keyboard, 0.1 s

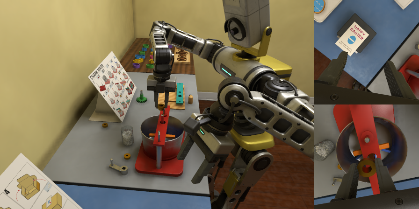R 17 472 786, -1 100 0, 99 1 -13, 29. L 78 406 382, -37 92 -7, -39 -8 92, 64. Base. Camera 705, 0 52 86, 100 0 0

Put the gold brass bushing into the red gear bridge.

R> d1 s1 x29
